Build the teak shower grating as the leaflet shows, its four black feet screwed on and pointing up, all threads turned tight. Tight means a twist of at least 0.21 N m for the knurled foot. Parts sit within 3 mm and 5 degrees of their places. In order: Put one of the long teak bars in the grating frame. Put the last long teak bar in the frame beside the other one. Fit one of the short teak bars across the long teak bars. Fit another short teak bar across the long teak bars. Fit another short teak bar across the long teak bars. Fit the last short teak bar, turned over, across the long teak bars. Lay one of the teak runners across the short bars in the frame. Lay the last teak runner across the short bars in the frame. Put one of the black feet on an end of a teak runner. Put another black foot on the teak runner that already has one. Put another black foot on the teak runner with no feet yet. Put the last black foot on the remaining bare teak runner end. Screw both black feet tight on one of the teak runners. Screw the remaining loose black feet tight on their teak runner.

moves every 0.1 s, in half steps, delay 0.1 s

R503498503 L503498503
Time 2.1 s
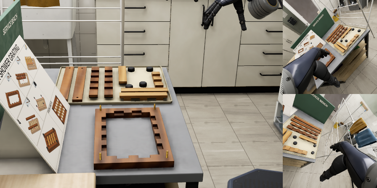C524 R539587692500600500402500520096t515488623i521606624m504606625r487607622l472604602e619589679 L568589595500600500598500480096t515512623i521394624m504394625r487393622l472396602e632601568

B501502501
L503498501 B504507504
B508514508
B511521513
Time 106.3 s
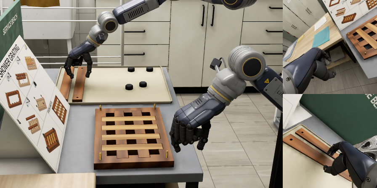C524 R440655646500600500400500491044t515517624i524576626m507577626r490540566l479539560e532572677 L532631474500600500597500524025t514481625i515425626m507456574r490460566l479461560e615631480

R506516500
R506524500
R504526498500502500500
R504520498
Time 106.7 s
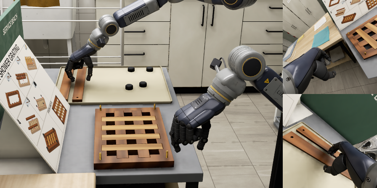C524 R440659645500600500400500491044t515517624i524576626m507577626r490540566l479539560e532575676 L532631475500600500597500524025t514481625i515425626m507456574r490460566l479461560e615631480

R504512500
R507504501 L503498501
R509500501
R511498500
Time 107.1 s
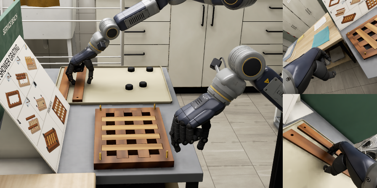C524 R441661645500600500400500491044t515517624i524577626m507577625r490540566l479539560e533576676 L532631475500600500597500524025t514481625i515425626m507456574r490460566l479461560e615631480

R509498501 L502500499
R507498501
hold
R502496499
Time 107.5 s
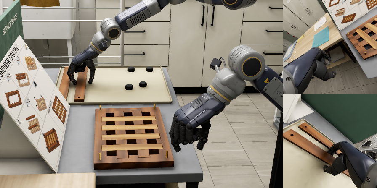C524 R442661646500600500400500491044t515517624i524577626m507577625r490540566l479539560e533576677 L532631475500600500597500524025t514481625i515425626m507456574r490460566l479461560e615631480

R499496498
hold
hold
hold
R500500500
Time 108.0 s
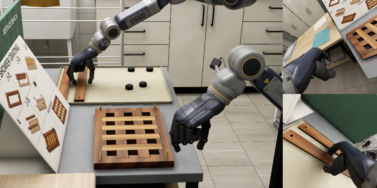C524 R442661646500600500400500491044t515517624i524577626m507577625r490540566l479539560e533576677 L532631475500600500597500524025t514481625i515425626m507456574r490460566l479461560e615631480

R498502501
R497502499500498500500
R499502498
hold
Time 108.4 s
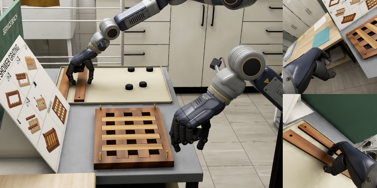C524 R441661646500600500400500491044t515517624i524576626m507577625r490540566l479539560e533576676 L532631475500600500597500524025t514481625i515425626m507456574r490460566l479461560e615631480

R502500499
Rm499500500
Rt500505500i500494500m500495500
Rm500495500
Rt500505500i500494500m500495500
Rt500504500i500494500m500495500
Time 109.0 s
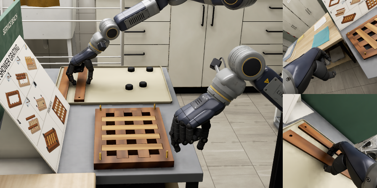C524 R441661645500600500400500491036t515521624i524572626m506572625r490540566l479539560e533577676 L532631475500600500597500524025t514481625i515425626m507456574r490460566l479461560e615631480

Rt500504500i500494500m500495500
Rt500501500i500498500m500499500
Rt500506499i500497499m500499499r500500499l500500499
Rt500508499m500498499r500500497l500500497
R502498499t500509498i499495499m500496499
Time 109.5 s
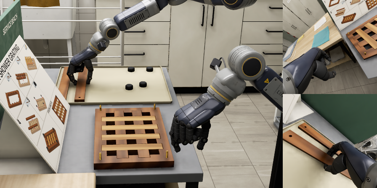C524 R441661646500600500400500491033t515522625i524570626m506570625r490540565l479539559e533577676 L532631475500600500597500524025t514481625i515425626m507456574r490460566l479461560e615631480

R502490499r500500497l501500497
R502472499r500500497e496478500
R503452501t501507499l501501498
R503442501r500501497l500500498
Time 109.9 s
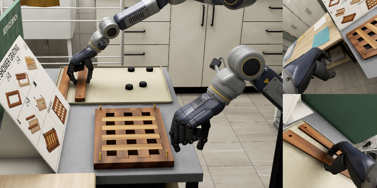C524 R441658645500600500400500491032t515522624i524569626m507570626r490540561l479540556e533572677 L532631475500600500597500524025t514481625i515425626m507456574r490460566l479461560e616631481

R502442499
R502456499l500501498
R502480499
Rr500501499
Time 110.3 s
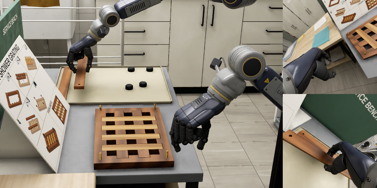C524 R441648646500600500400500491032t515522625i523569626m507569625r490541559l478540553e534568679 L532631475500600500597500524025t514481625i515425626m507456574r490460566l479461560e616631481

hold
hold
hold
R507496482
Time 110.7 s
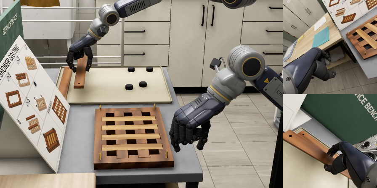C524 R441648646500600500400500491032t515522625i523569626m507569625r490542558l479541553e534568678 L532631475500600500597500524025t514481625i515425626m507456574r490460566l479461560e616631481

R515496459e487482486
R523498427
R530498401
R534498386e466486465
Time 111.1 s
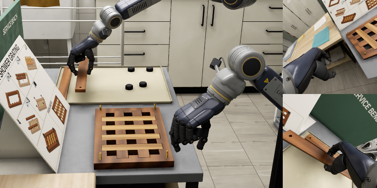C524 R445648631500600500400500490032t515522625i523569626m507569625r490542558l479541553e531564675 L532631475500600500597500524025t514481625i515425626m507456574r490460566l479461560e615631480

R536498385e464492461
R536496385e462502455
R537498382500500500500e458512448
R537498382e458512442
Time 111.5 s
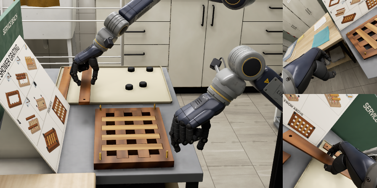C524 R453648605500600500400500490032t515522625i523569626m507569625r490542558l479541553e522564666 L532631475500600500597500524025t514481625i515425626m507456574r490460566l479461560e615631480

R535498383e457514434
R535498383e459516428
R536498385e460514421
R536498385e465512413
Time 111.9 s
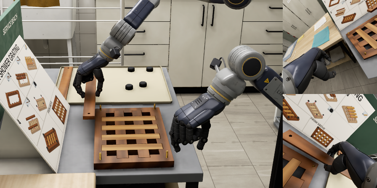C524 R460648580500600500400500490032t515522625i523569626m507569625r490542558l479541553e514567651 L532631474500600500597500524025t514481625i515425626m507456574r490460566l479461560e616631481

R536498385e470512408
R536498385e476514402
R535500388e483518399
R533502397e491516406
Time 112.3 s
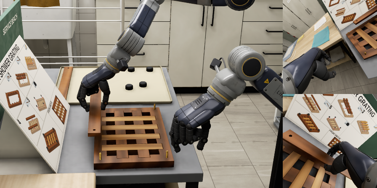C524 R467648554500600500400500491032t515522625i523569626m507569625r490542558l479541553e508570630 L532631474500600500597500524025t514481625i515425626m507456574r490460566l479461560e615631480

R528508417e497518416
R519512448e501518445
R510510476e501508471
R504506494e501506491
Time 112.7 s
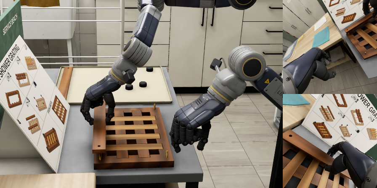C524 R471650541500600501400500491032t515522625i523569626m507569625r490542558l479541553e508572617 L532631474500600500597500524025t514481625i515425626m507456574r490460566l479461560e615631480

hold
hold
hold
hold
hold
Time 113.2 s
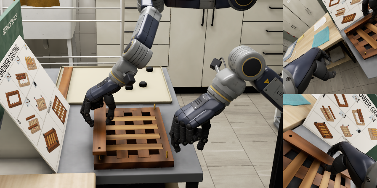C524 R471650540500600500400500490032t515522625i523569626m507569625r490542558l479541553e508573617 L532631474500600500597500524025t514481625i515425626m507456574r490460566l479461560e615631480

R500498504
hold
R500498504
R502498504501500502500
hold
